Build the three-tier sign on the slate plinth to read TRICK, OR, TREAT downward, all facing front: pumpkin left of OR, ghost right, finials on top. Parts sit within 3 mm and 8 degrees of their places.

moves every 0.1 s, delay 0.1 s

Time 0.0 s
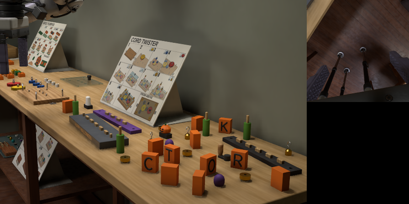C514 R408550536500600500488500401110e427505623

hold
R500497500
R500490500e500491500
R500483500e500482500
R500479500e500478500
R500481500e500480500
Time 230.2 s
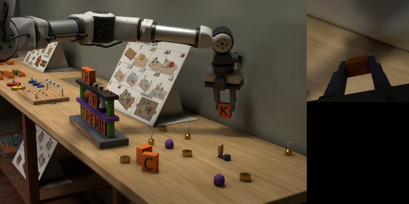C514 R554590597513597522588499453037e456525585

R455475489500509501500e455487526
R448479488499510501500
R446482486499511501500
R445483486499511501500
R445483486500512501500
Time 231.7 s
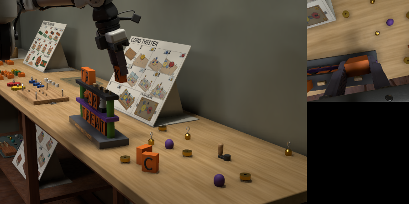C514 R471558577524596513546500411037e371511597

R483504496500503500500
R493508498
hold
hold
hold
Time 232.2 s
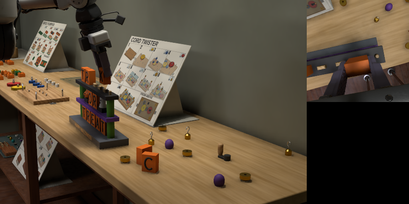C514 R462560575524596512542500409037e362514594

R500505500
R500511500499500500500
R500512501
R500511501
R500509500
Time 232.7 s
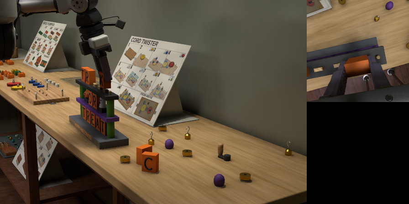C514 R462563575524596511542499409037e362516594

R500508500
hold
R500501500
hold
hold
R500501500500500500514
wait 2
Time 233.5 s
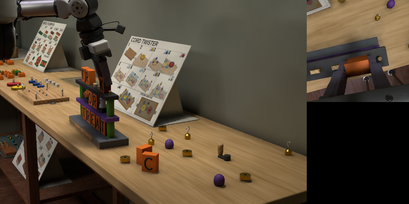C514 R462566575525596511542499409037e362517594

hold
hold
hold
R500495500
R500486500
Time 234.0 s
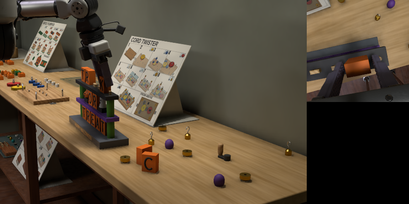C514 R462566575525596511542499409051e362517594

R501477499500500501500
R501470498500499501500
R503471494499497502483
R508480488499496502500
R513493482499496503500
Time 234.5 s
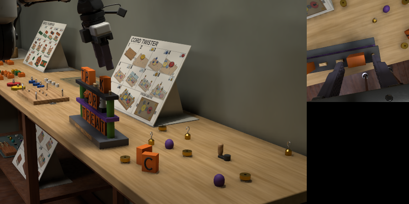C514 R463553573522597511545500411051e365510594

R516506475498496503500
R520518468497494504500
R524529462496491505500
R527535458496490506500
R528537456496490506500
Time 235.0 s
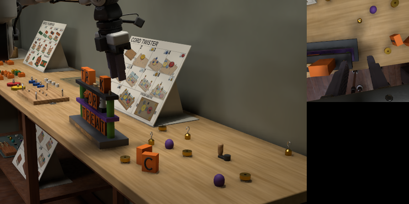C514 R474562556513599508556500417034e386502599

R527536457495490505500
R527536457495490505500
R524536461496491504500
R520533468496493503500
R514526479497496502500
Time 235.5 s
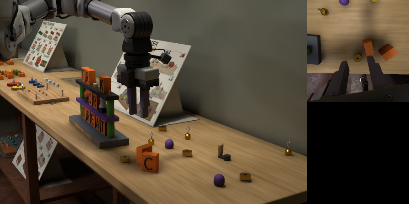C514 R487582534501600501570500428034e424506598

R506519490499498501500
R502512497
hold
R500500500499500499500
hold
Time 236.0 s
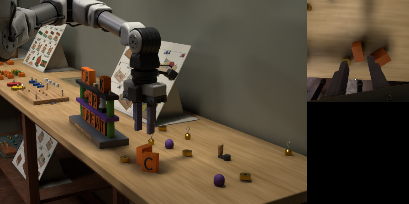C514 R490589530500600499572500430034e433511597

R500500500500500500500
R500504500
R500512500
R500522500
R500532500
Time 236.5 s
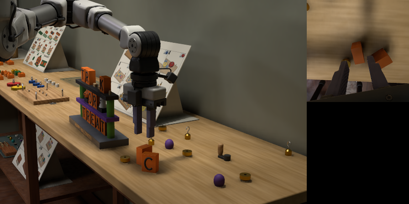C514 R490592529500600499572499431034e433512597

R500532500
R500523500
R500513500
hold
hold
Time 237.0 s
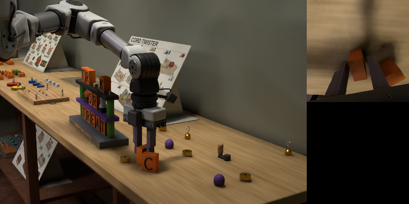C514 R490605529500600499572499431034e436519597

R500500500500500500466
R500500500
hold
hold
hold
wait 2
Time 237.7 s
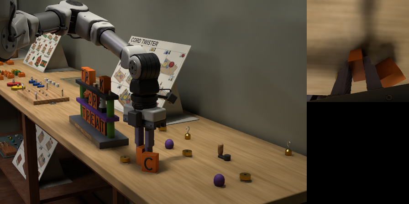C514 R490605529500600499572499431021e436520597

hold
R500492500
R500483500
R500472500500498500500
R499464502500495500500
R497463510500489500500
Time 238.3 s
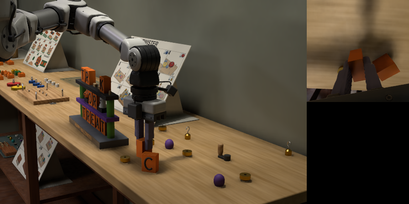C514 R490598529500600499573499431021e434515597

R495466519500484500500
R493469529499477500500
R490470537500472501500
R489473541500470501500
R489475542500469500500
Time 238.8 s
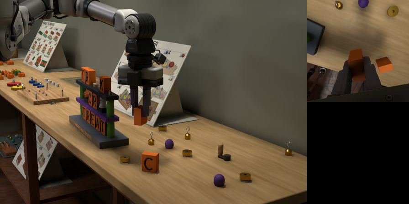C514 R487579542500600499592499461021e419505599

R487476542500469500500
R484475541500469500500
R480474541500470500500e458491496
R477474540500472500500e459507499
R473474540500478500500e458506496
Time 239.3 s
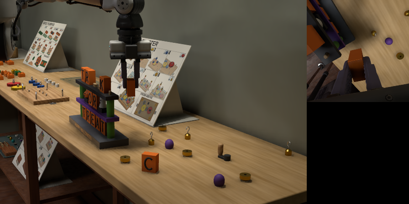C514 R479565564501600499598499518021e396497599

R469473539500485501500e458498491
R466472537500492501500
R464474535
R466481532
R471489527
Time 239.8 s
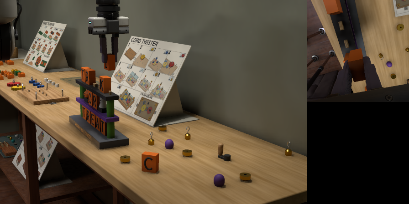C514 R462551585501600499591499542021e372498594

R479501520
R486511513
R493515507
R498513503
R500507500
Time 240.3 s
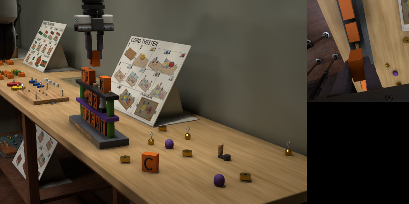C514 R452552595501600499591500542021e362502591

hold
hold
R500511500
R500523500
R500527500
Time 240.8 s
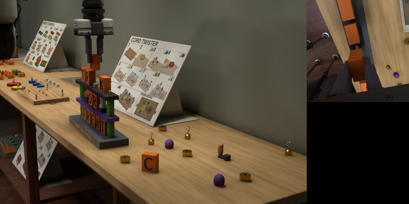C514 R452555595501600499591500542021e362504591

R500525501
R500519500
R500513500
R500506500
hold
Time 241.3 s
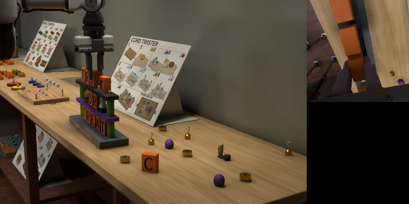C514 R452567595501600499591500542021e362509592

R500501500
hold
R500501500500500500514
hold
hold
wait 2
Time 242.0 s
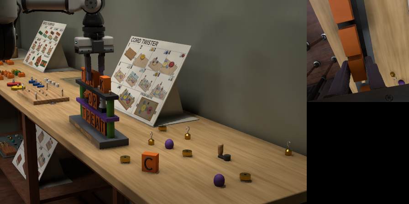C514 R452567595501600499591500542034e362509592

hold
R500499500
R500492500
R500483500
R500472498500498500500
R502466496500497500500
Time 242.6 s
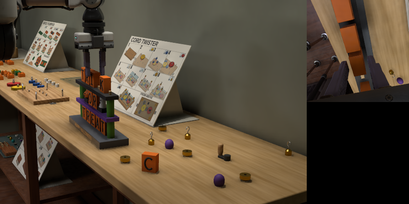C514 R452562595501600499591500542035e362508592

R506470489500496500500
R511479480500495500500
R516491472500493500500
R520502465500492500500
R523511458500490500500
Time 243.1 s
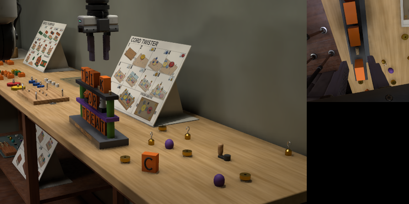C514 R457551585501600500586499552035e366499592

R525517453500488500500e534496511
R527520451499487500500e542505515
R527520451499486500500e547502512
R527519451500486499500e551500508
R527519450500486499500e556510508
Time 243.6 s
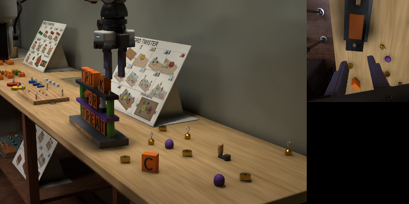C514 R471561559500600500571500570035e387497597

R527520450500486500500e560508505
R527520451499486500500
R527520451500487499500
R526520451500487499500
R524523456499488500500
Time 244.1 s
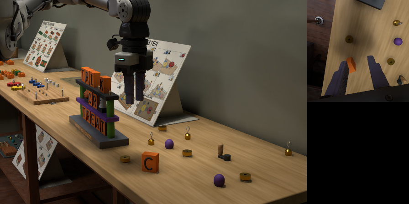C514 R485572532500600500551500586035e420498597

R521526463499490500500
R515529473500493499500
R510529483500494499500
R505522492
R502514498
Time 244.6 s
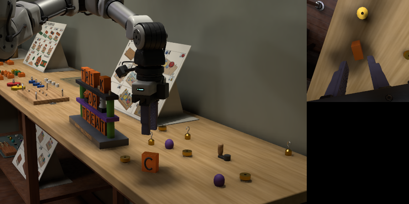C514 R494586516500600499537501593035e445502589

R501507500
hold
hold
hold
R500508500500499500500
R500517500
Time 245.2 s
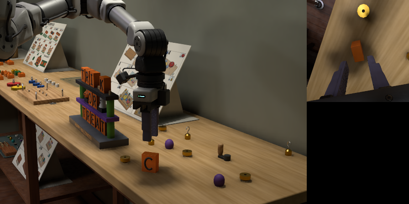C514 R494589516500600499537501593035e446504589

R500527500
R500534500
R500529500
R499518500
R500508500
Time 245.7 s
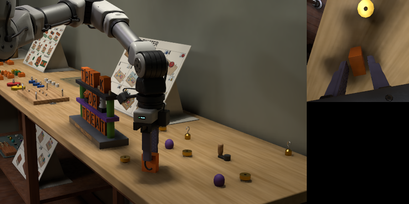C514 R494603516500600499536501593035e450512588

hold
hold
R499500500500500500465
hold
R500500500
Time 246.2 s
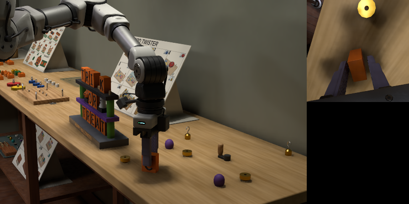C514 R494605516500600499536501593035e450513588

hold
hold
hold
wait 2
R500491500
R500480500
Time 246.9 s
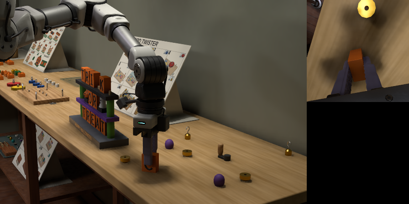C514 R494605516500600499536501593021e450513588

R499467501500502500500
R498457503500504500500
R495454509500506500500
R491457516500508501500
R485462526500509501500e461486513
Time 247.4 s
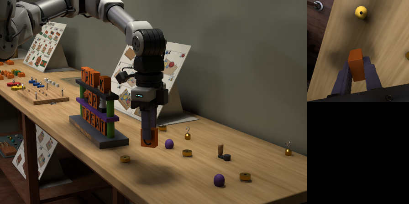C514 R493586518501600499541501591021e443502590

R481466535500511500500
R477470542500513500500
R474472547500515501500
R472473550500516501500
R472474550500516501500
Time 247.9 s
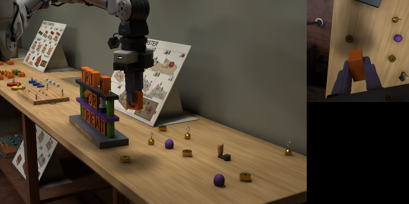C514 R482568537501600499561500580021e415497597

R472474550500516501500
R472473550501515501500
R472474551501515501500
R473475550500514500500
R475480546500512500500
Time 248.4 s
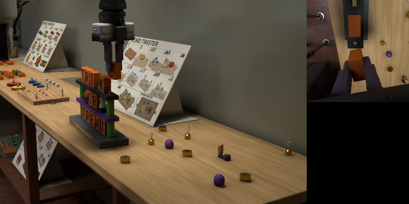C514 R467553564500600500581500558021e384501598

R478488541500510501500
R483500532500507501500
R488511522501505500500e486507496
R494515512501503500500e490499496
R498514504500502500500e496496497
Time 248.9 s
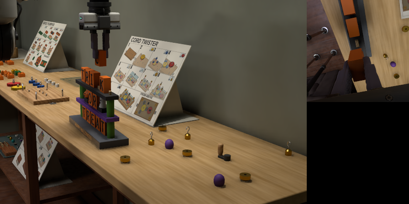C514 R457550584500600499590500544021e369506595

R500508501e498496498
Re499498499
hold
hold
R500512500
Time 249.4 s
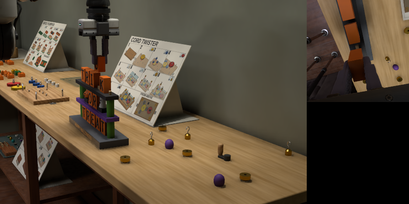C514 R457553585500600499591500542021e368505594

R499523500
R500526500
R500524500
R500520500
R500514500
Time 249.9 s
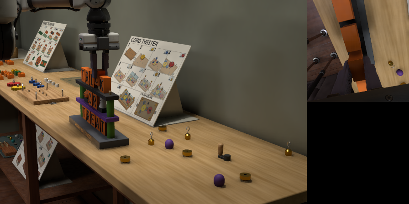C514 R457565585501600499591500542021e367510595

hold
R500501500
R500501500
hold
R500501500500500500514
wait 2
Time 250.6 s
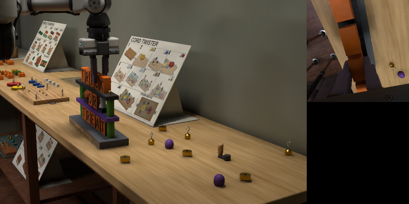C514 R457567585501600500591500542023e367512595

hold
R500498500
R500492500
R500483500
R501473499
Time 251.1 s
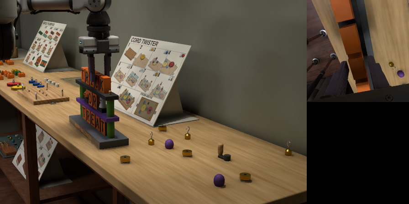C514 R457565585501600499591500542035e367511595

R504467498500500500503
R510473495
R516483492
R524495488500501500500
R531505485
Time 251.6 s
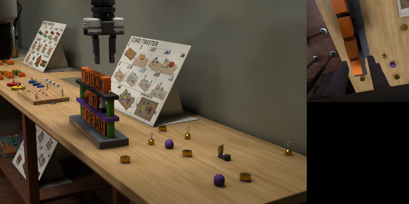C514 R462552582501600499591500542037e372504596

R538516482
R543524479
R546528477500501500500
R547529477
R547530477500501499500
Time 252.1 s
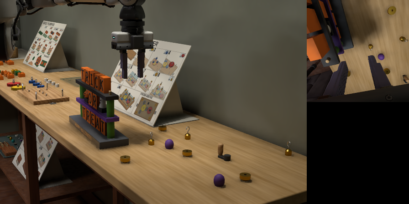C514 R484563571500600499591501541038e396504601

R546530477500501499500
R540530480
R532531484500501499500
R523532489
R515531493
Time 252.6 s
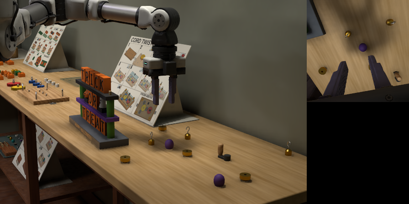C514 R505580560500600499592501539038e423511600

R508524496
R503515499
R500507500
hold
hold
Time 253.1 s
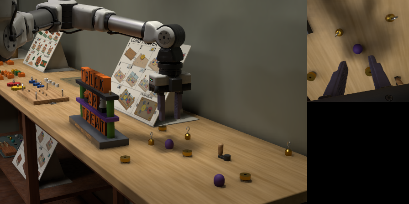C514 R508589559501600499592500539038e428517599

R500500500
R500502500
R500510500
R500520500
R500535500
R501544500
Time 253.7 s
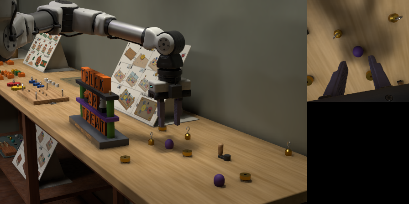C514 R508595559501600499592500539038e428519599

R500537500
R500523500
R500510500
hold
hold
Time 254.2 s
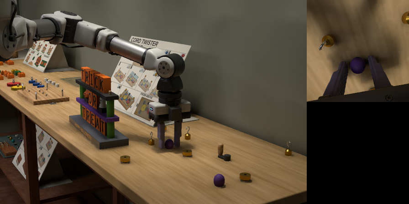C514 R508609558501600498592500539038e430527599

R500500500501500500462
hold
hold
hold
hold
hold
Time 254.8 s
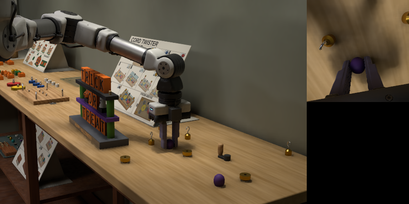C514 R508609558501600499592500539024e431527599

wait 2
R500491500
R500481500
R499470501
R497463501
R490462501
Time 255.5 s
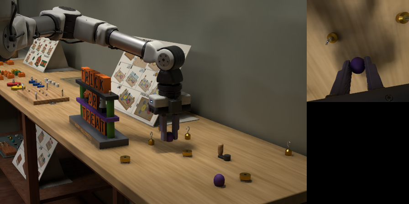C514 R508602559501600499592499539024e430523599

R481463503
R468462505500499501500e466481506
R459461506
R453461506499499500500
R451461507499499500500
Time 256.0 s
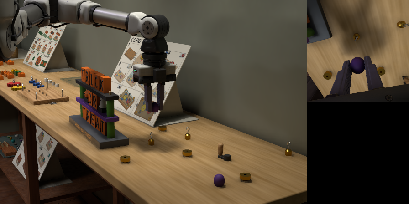C514 R495580561501600500592499540024e415511602

R451464507500498501500
R454468506
R463476505
R472486504
R483497503
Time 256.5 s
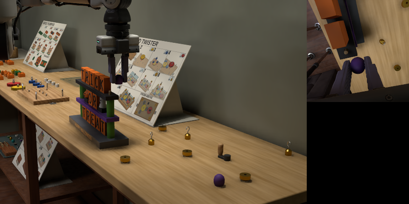C514 R470562564501600500591499542024e387502599

R493505502
R498505500
R500502500
hold
hold
R500508500
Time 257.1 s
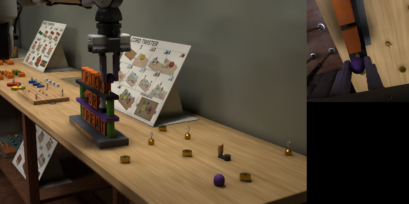C514 R466563565500600500591500542024e382503598

R500515500
R500517500
R500515500
R500512500
R500509500
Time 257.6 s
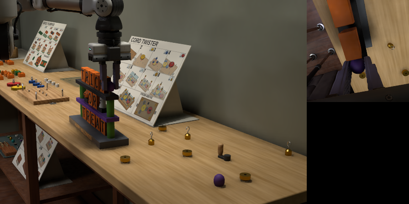C514 R466569565500600500591500542024e382506599

R500506500
hold
hold
R500501500500500500514
hold
hold
